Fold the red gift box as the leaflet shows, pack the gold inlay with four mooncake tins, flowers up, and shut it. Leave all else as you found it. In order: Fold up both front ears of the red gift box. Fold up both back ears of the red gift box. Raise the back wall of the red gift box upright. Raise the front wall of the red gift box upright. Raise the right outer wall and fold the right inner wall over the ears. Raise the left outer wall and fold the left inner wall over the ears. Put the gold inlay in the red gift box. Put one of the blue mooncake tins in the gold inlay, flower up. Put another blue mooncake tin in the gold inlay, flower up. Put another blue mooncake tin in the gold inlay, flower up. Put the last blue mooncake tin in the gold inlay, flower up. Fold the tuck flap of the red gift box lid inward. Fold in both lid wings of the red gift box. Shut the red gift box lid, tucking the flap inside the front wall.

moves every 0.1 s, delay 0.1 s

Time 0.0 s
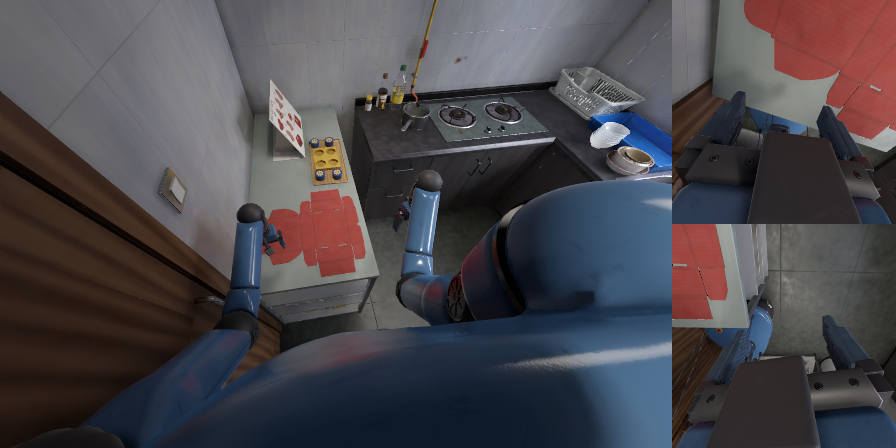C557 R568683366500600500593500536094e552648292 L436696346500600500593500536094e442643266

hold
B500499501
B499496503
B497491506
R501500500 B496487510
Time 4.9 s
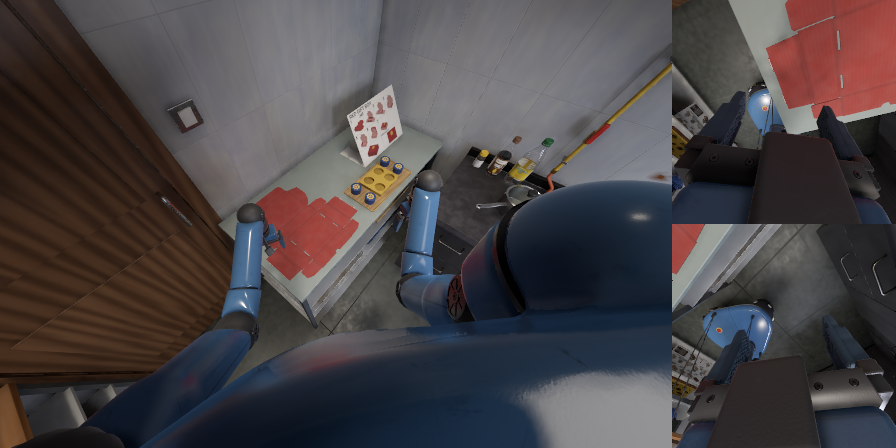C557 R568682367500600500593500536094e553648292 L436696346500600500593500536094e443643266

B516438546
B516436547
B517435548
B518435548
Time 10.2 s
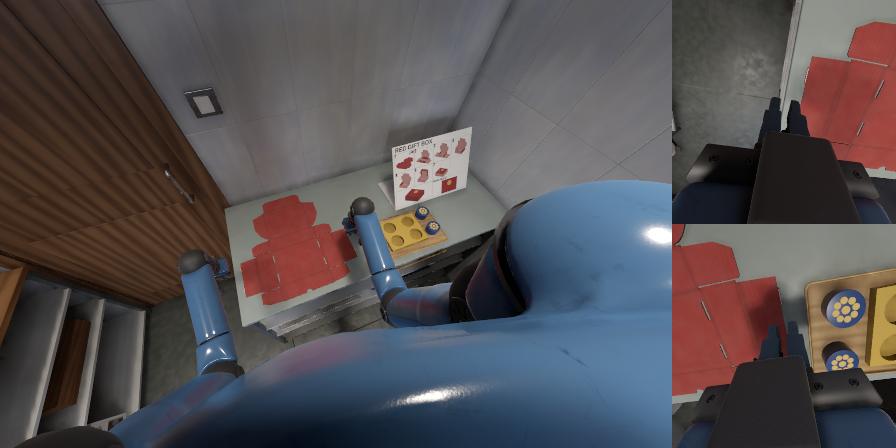C557 R516704371492598519593500536012e541651282 L396704323492598519593501536012e437651240

hold
hold
R503511499500500500488 L504511499500500499488
R507522497 L508522499
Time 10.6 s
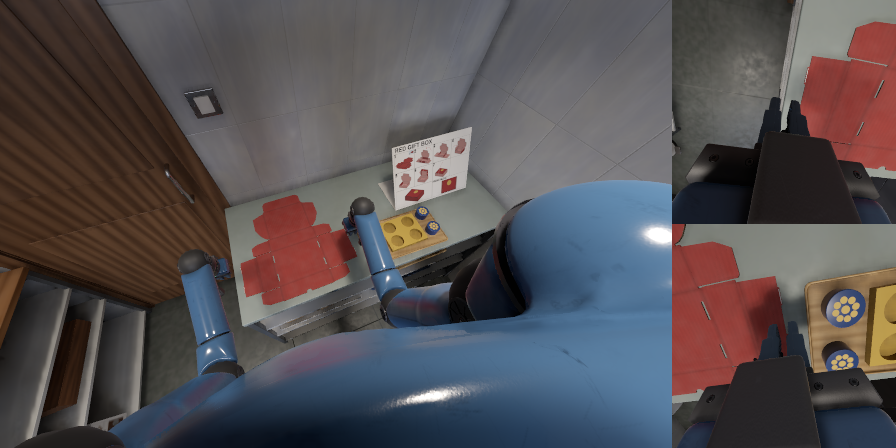C557 R517706371492598519593500536012e541651282 L396706323492598519593500536012e437651240

R509529496 L511529499
R509531496 L512531499
R506526497 L508526499
R502518499 L503519499
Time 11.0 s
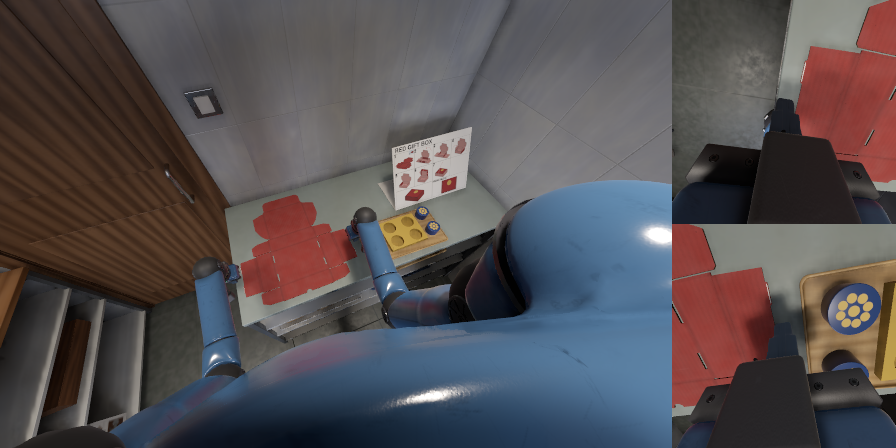C557 R520719369492598519593500536000e542651281 L400718322493598519593500536000e439651239

R500513500 L500514500
R500511500 L500512500
R500507500 L500506500
hold
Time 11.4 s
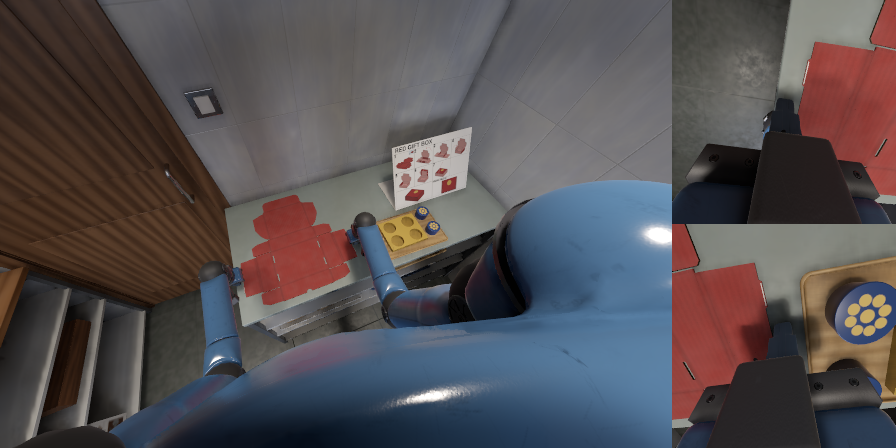C557 R520723369492598519593500537000e542651282 L401723323493598520593500536000e438651240

hold
R495501498 L505501502
R490500497 L509501504
R491500498 L508500504
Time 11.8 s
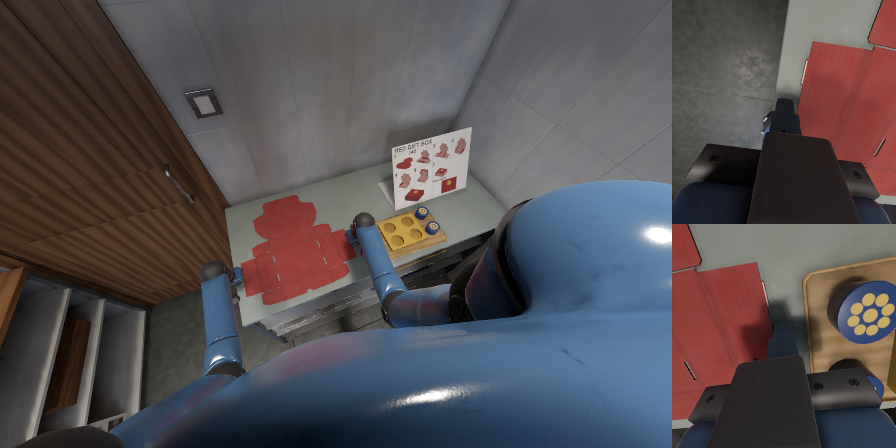C557 R518723369492598519593500536000e542651281 L402723323492598519593500536000e439651240

R496498499500500500500 L504498503
R497493499 L503493502
R496489498 L505488502
R495487497 L507487502
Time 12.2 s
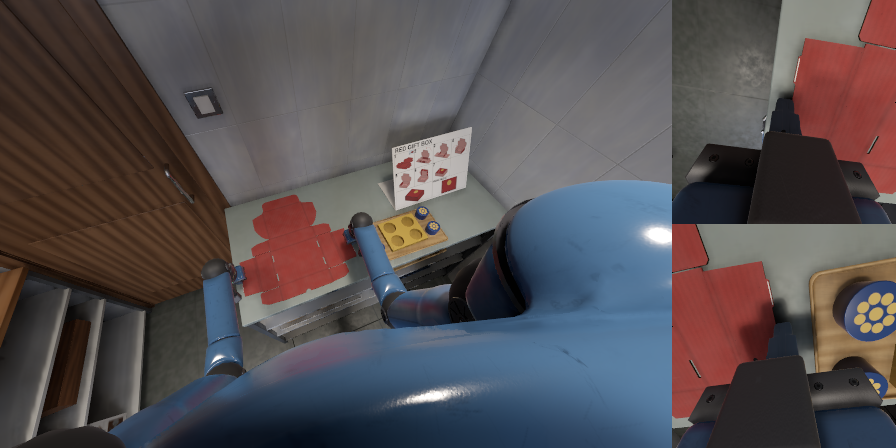C557 R518720368493598520593499536000e542651280 L403720323492598519593501536000e439651239

R493487496 L507487503
R491487496 L509488503
R490489496 L510488503
R489490496 L511490504
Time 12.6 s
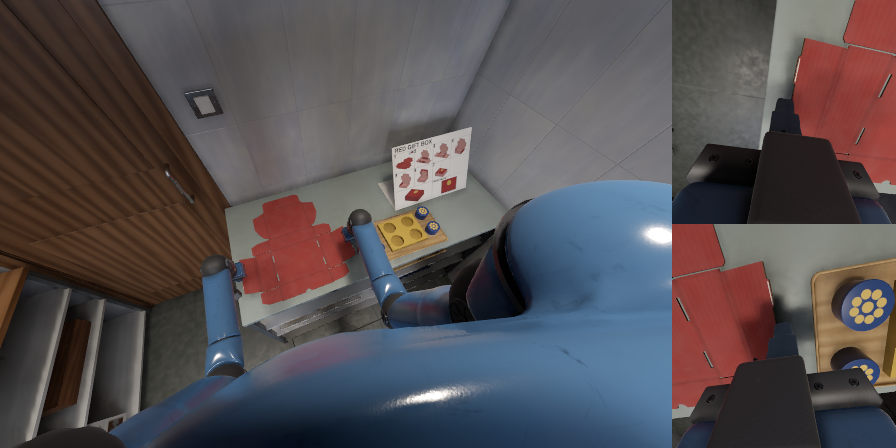C557 R516715368494598520593498536000e541651280 L405715325491598519593501536000e440651240

R491491496 L509491503
R502495501 L498495499
R515500503 L487500492
R518501490 L494501481
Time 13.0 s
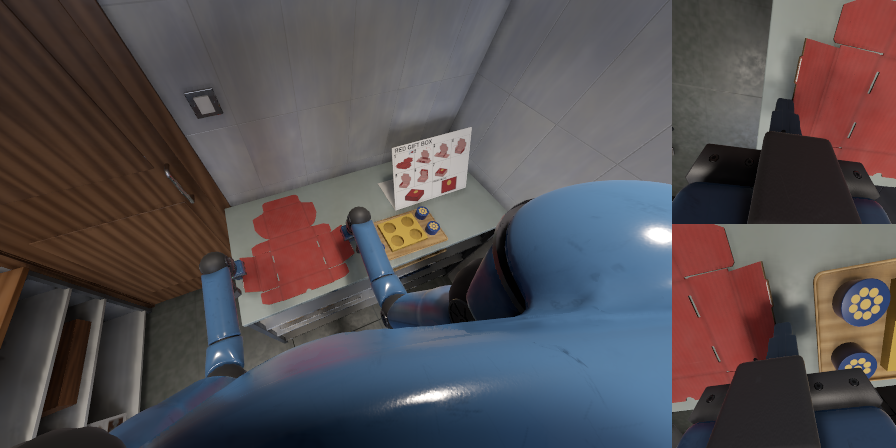C557 R517712368493598519593500537000e542651279 L404712323492598519593500536000e440651239

R514501473 L508500471
R507501461 L521501466
R500502456501500500500 L529502467
R494504455 L534504471501500500500
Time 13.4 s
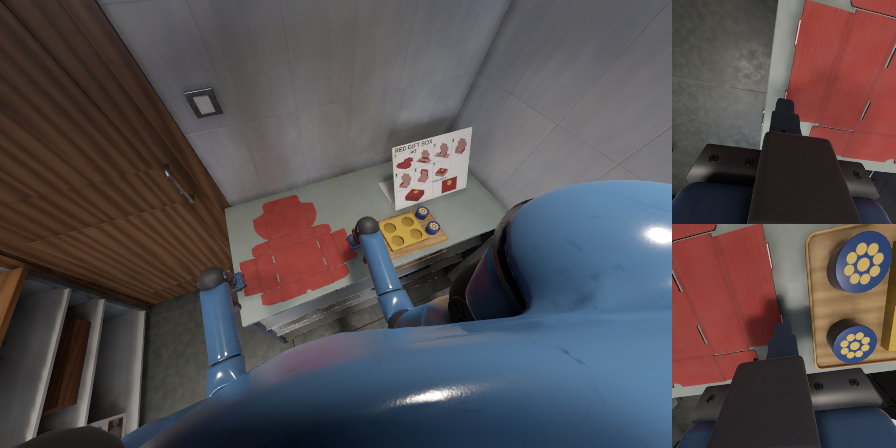C557 R520713353493598520593500537000e546653264 L412713310493598519593500536000e445653225

R491506460501500501500 L534506477
R491510473 L526510486501500500500
R493514486 L515513494
R496510495 L507510498
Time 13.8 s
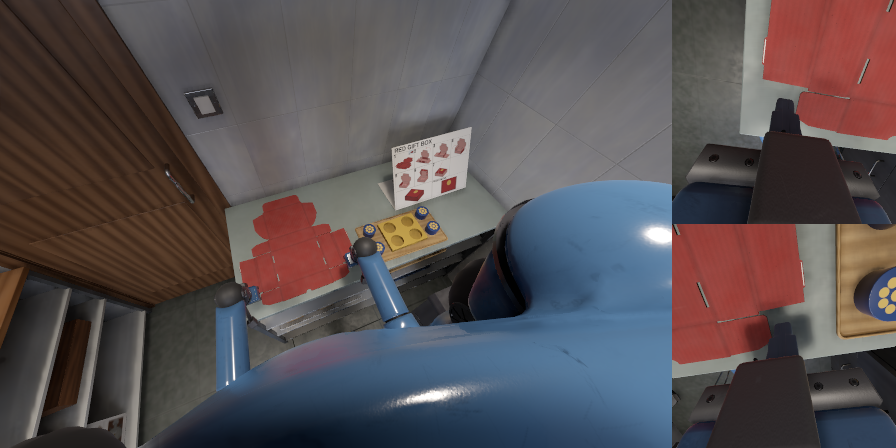C557 R517717340492597521593500536000e550652254 L423717304492597521593500536000e448652215

L502504500
hold
hold
R499504499 L499504499
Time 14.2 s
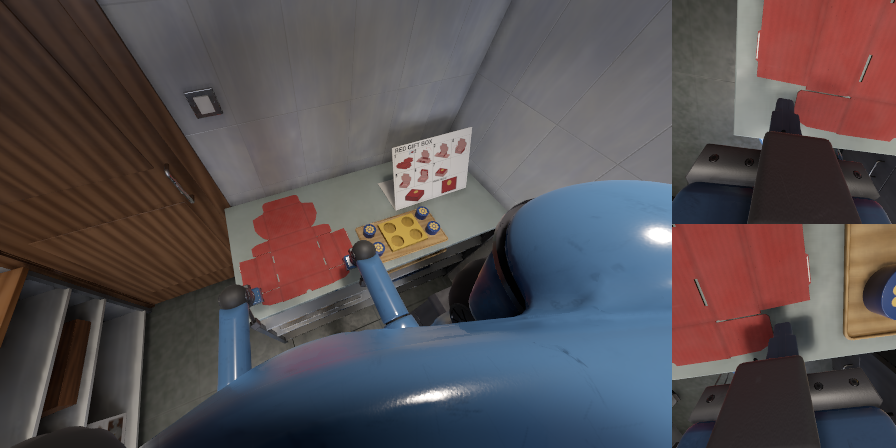C557 R517718339492597521593500537000e550652253 L424718303492597521593499536000e448652214

R498509498 L499509500
R498511498 L499511500500500501500
R497510499 L500511500
R494506498 L504507501
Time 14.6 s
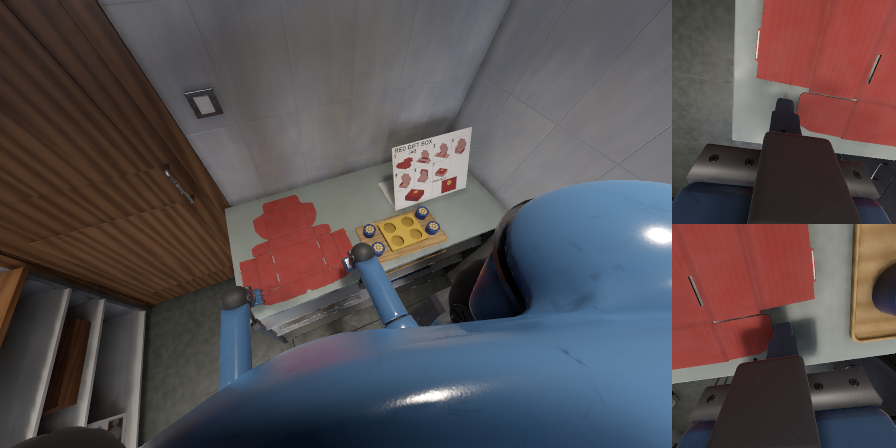C557 R516723339492597521593500537000e550652254 L423723303492597521593500536000e448652215

R492502497 L508501502
R494499497 L507499502
R497496499 L503496502
R496489499 L504489503
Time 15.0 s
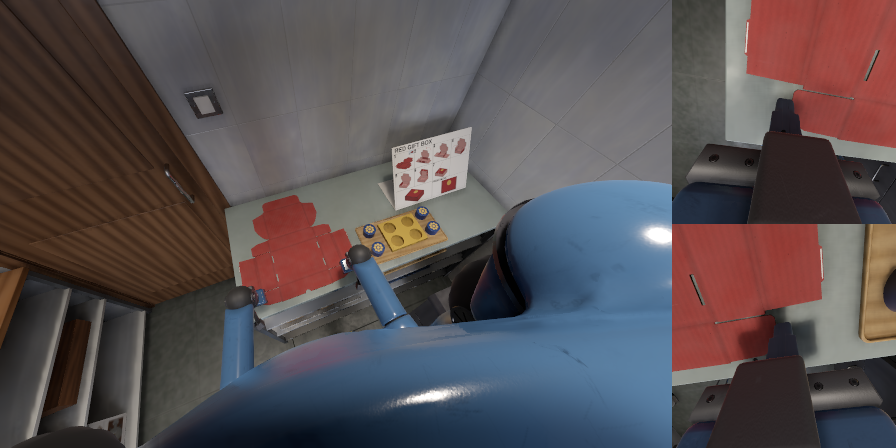C557 R514722338493597521593499536000e550652254 L425722304491597521593501536000e448652215

R494483498 L506483503
R491480496500500501500 L509480503
R489480495 L510480503
R487482495 L513482505
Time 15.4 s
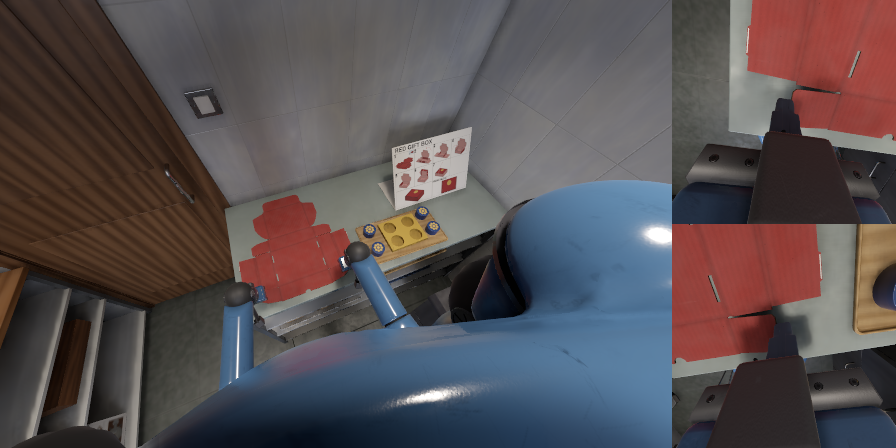C557 R512714337493597522593498536000e551652254 L427714305490597521593502536000e447652214

R489487495 L512486505
R503501501 L498500499
R517516506 L483516494
R517526507 L483526494
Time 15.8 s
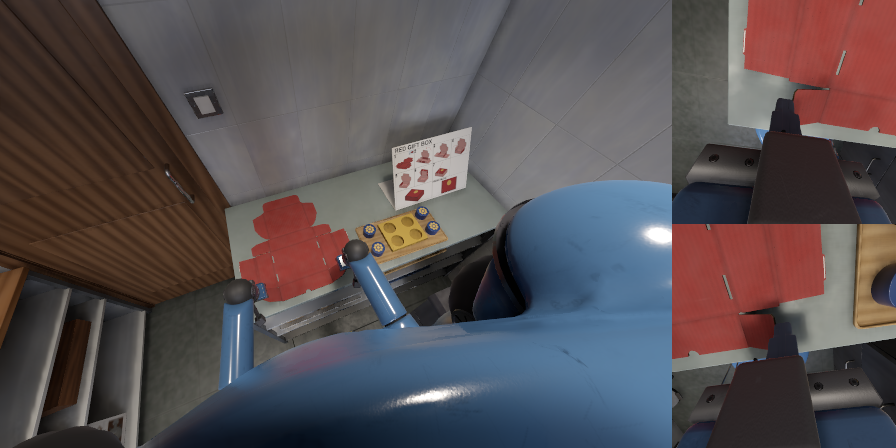C557 R513714338492597521593500536000e551652253 L426714304491597521593501536000e448652214

R508528503 L492528497
R499518500 L501518500
R494505497 L506506502
R493496497499500504500
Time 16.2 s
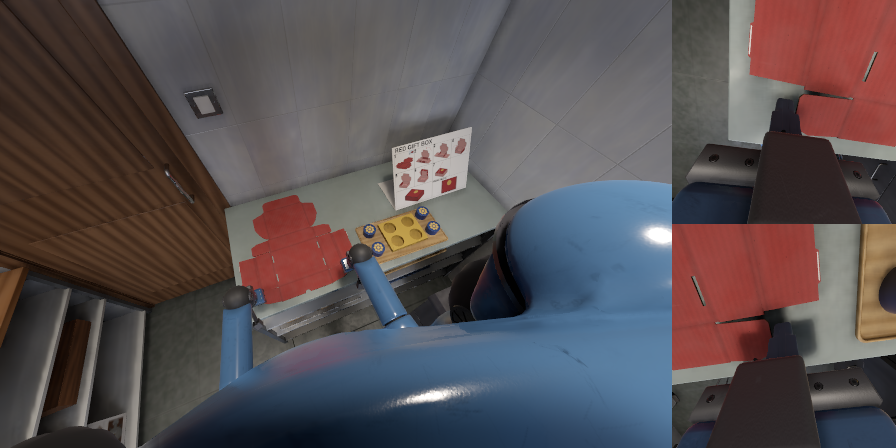C557 R514722338492597521593500536000e551652254 L425722304492597521593500536000e448652215

R493491497497500508500
R490487496495500513500 L501499500
R486484494494500515500
R480481492495500512500
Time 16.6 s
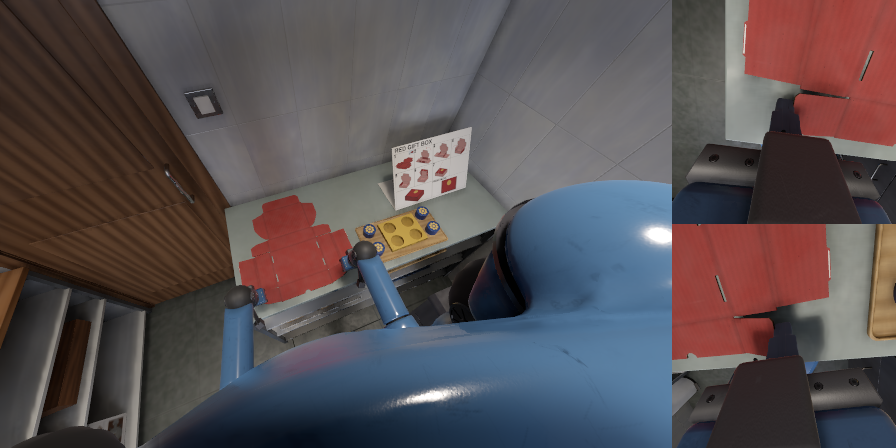C557 R510716337476596515592518535000e550652253 L425722304491597521593501536000e448652215

R473480489497500508500
R466485487
R463492486
R463504486499499501500
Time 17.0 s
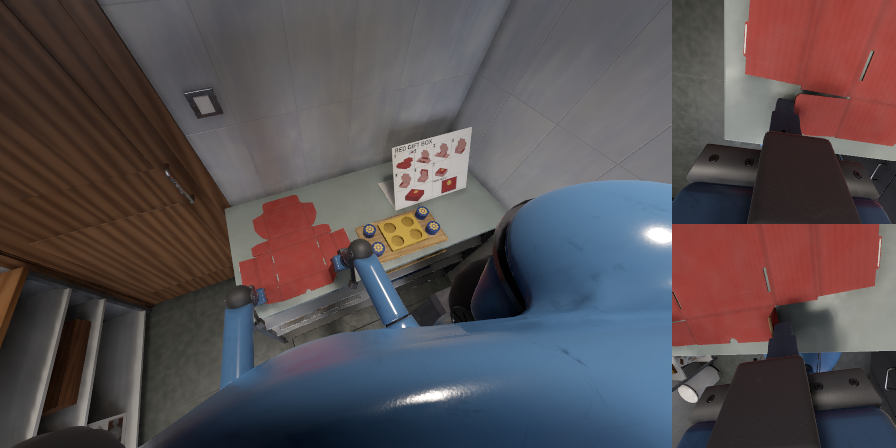C557 R496710331469594513590525535000e552652253 L426722304492597521593500536000e448652215

R466514487
R475520490
R484522494 L501500500500500499500
R490521497 L503496501501500496500
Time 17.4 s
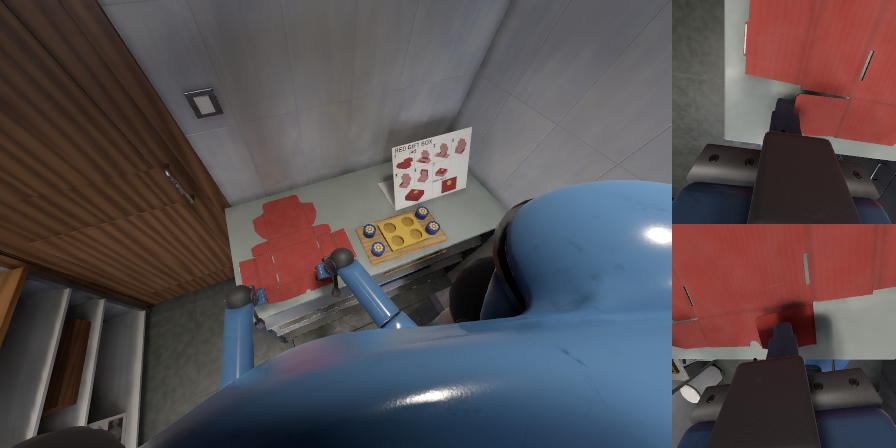C557 R485718327469594512590525535000e551652257 L426722304492597521593500536000e448652215

R494518497 L505492502503500492500
R498511498 L508488503505500488500
L513485505505500486500
L519483507504500488500
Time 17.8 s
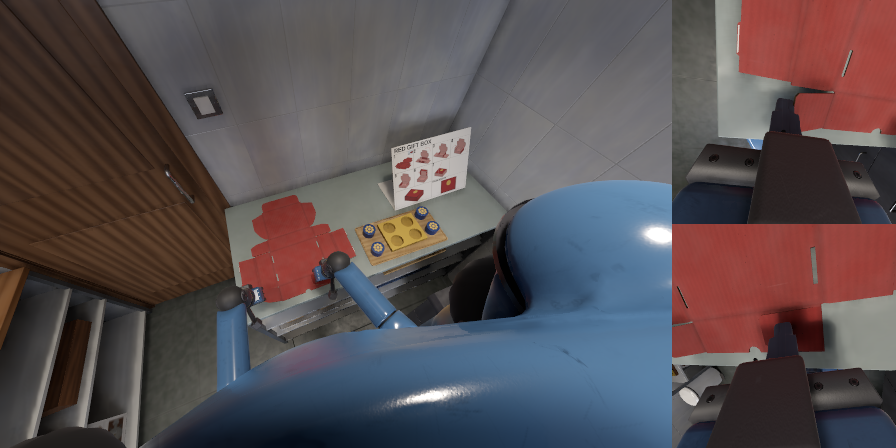C557 R483721328468594513590526536000e550652259 L428716306507596528592483536000e448652215

L525482510503500491500
L531485514
L535490515
L536501515
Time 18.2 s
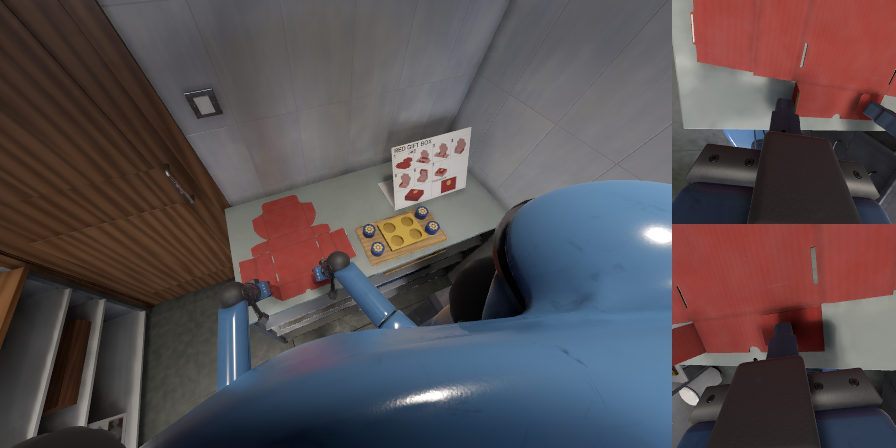C557 R483721327468594512590526536000e550652259 L442710311514594530590475536000e447652215

L533512514
L525520511
L518523509
L511522506
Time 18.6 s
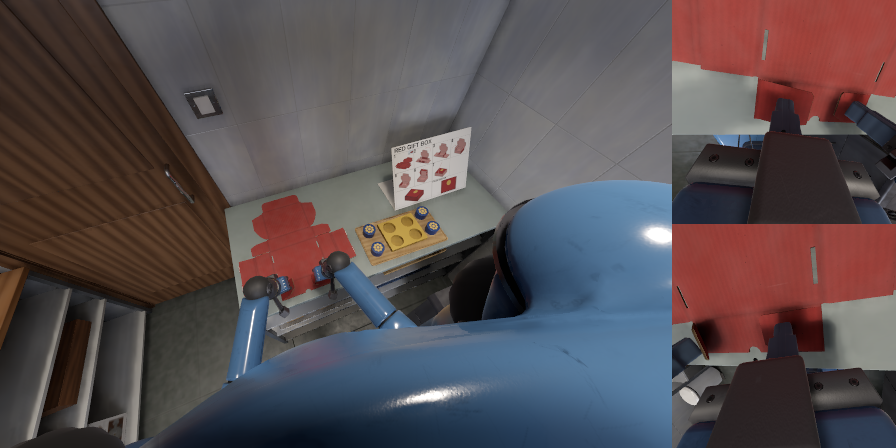C557 R483721327468594512590526535000e550652259 L454717315514594530590475536000e445652219

L506517503
L502510502
hold
R498510498499500500500
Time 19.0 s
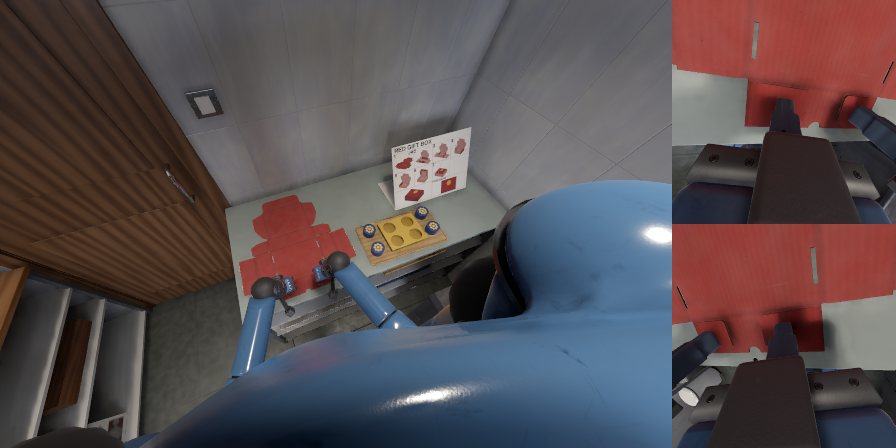C557 R483721328468594513590525536000e550652259 L455721317514594530590475536000e445653221

hold
R499509498 L500505501
R502500500 L496496500
R506489503 L491486499
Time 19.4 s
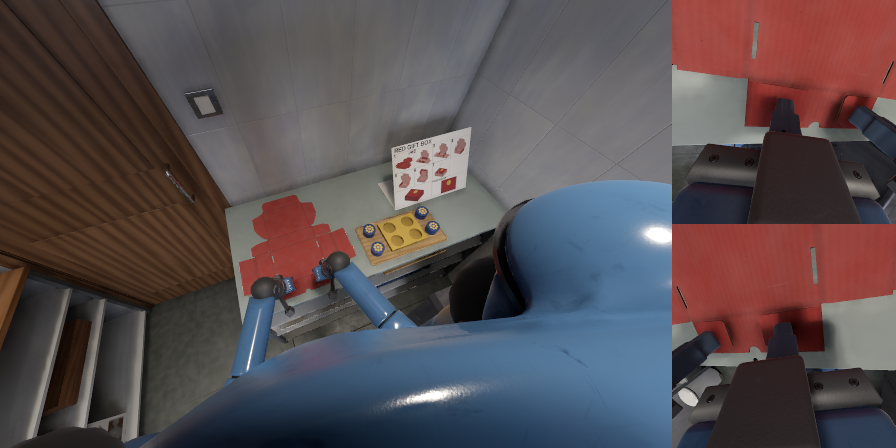C557 R483720327469594512590525535000e550652258 L455720316514594530590475536000e445652219

R513478507500500499500 L484477497
R519473508 L479475493500500501500
R526479510502500497500 L474481489498499504500
R530487514503500494500 L469488490497499507500
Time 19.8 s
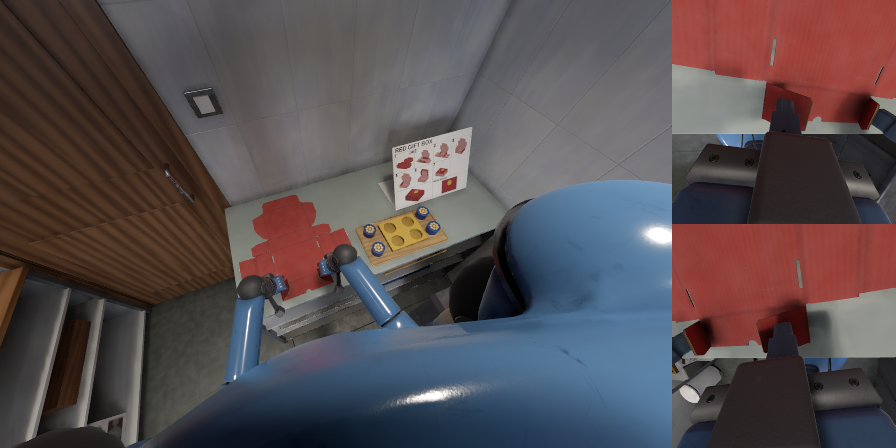C557 R492711330471595513591523536000e551652255 L446711313512595529590477536000e446652216

R523494526502500493500 L466496505497500507500
R512500539502500493500 L465501522498500506500
R502503548502500494500 L466503535498500505500
R496504552502500495500 L468504541498500505500
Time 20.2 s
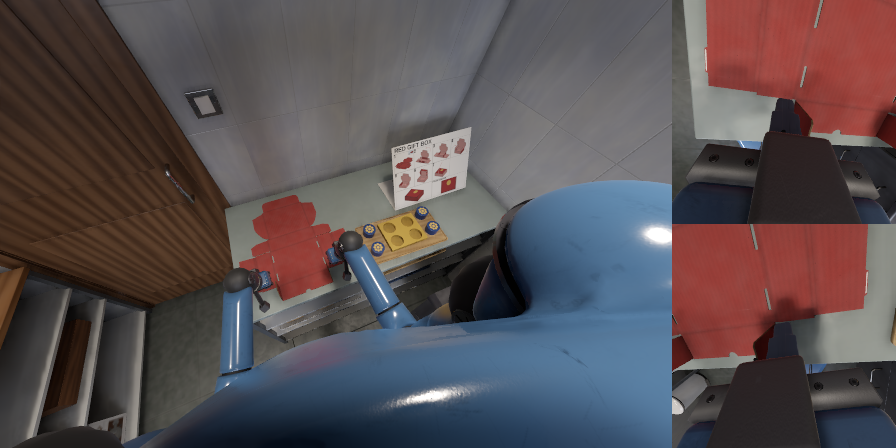C557 R498710346480597516592513537000e545653265 L431710320504597526592487537000e445653227

R495503553502500495500 L469503542498500505500
R494502551502500496500 L470502541498500505500
R494501550502500496500 L470502541499500504500
R495502551502500496500 L470502541499500504500
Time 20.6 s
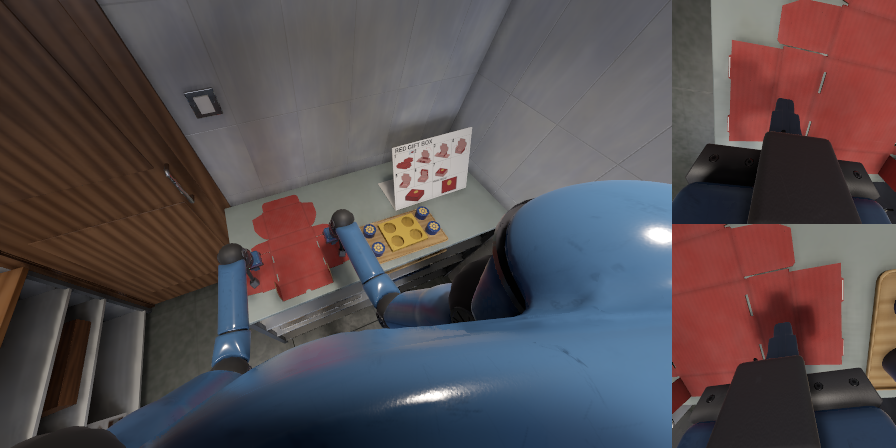C557 R495711369486597519593506537000e536649285 L417711339497597523593494537000e439649248

R495503551502500496500 L469503540499500504500
R496505549502500496500 L470505538499500504500
R502511534502500497500 L476511523499500503500
R508516517 L483516507
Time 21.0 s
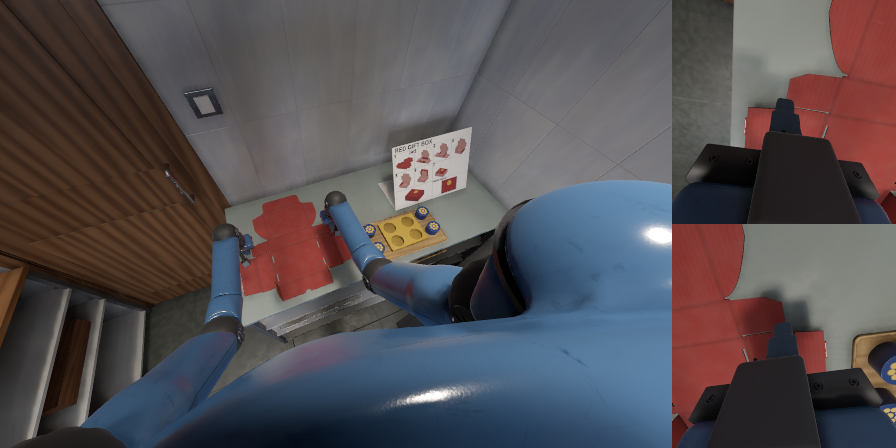C558 R494714388492597521593500537000e530641303 L405714353492598521593500537000e433642266

R507511505 L492511498
hold
L501500498
hold
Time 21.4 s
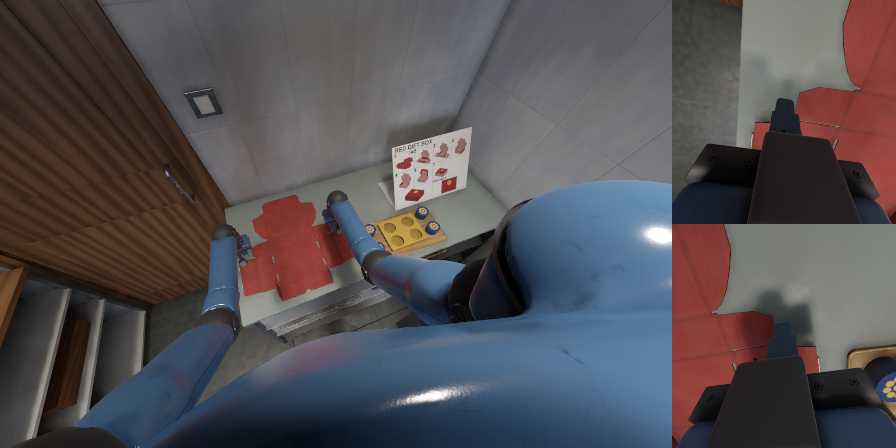C557 R496717390492597521593500537000e529641306 L403717354492597521593500537000e431641268

hold
hold
R500501500
R500501500 L501500500
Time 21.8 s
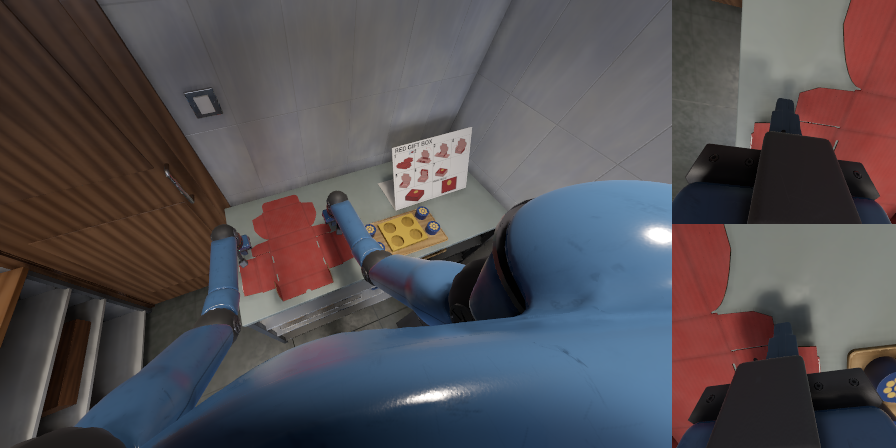C557 R496717390492597521593500537000e529641305 L403718353492597521593500537000e432641267

hold
L500500500
hold
hold
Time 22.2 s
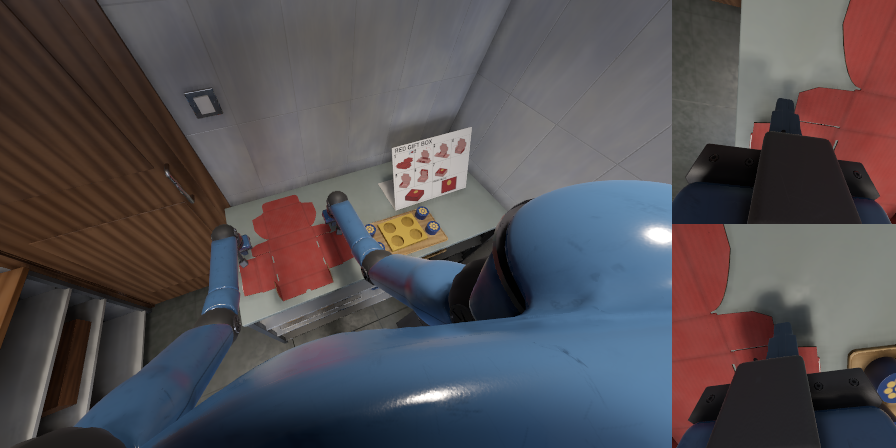C557 R496718390492597521593500537000e529640306 L403718354492597521593500537000e432641268

R500505499 L500505500
R500510498500501500500 L501510500
R501512498 L501511500500501501500
R500512497 L502511500
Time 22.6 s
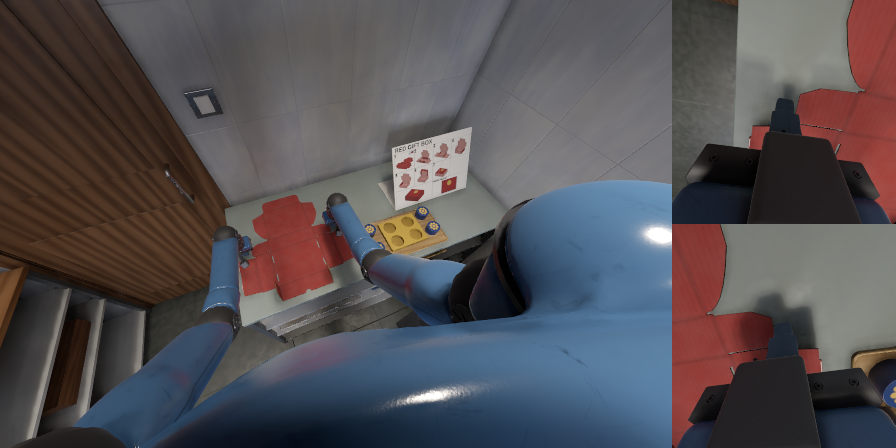C557 R496721390492597521593500536000e529640307 L403721354491597521593500537000e431640269

R496508496 L505507502
R493502497 L508502503
R494499497 L506500502
R496497498 L503497501
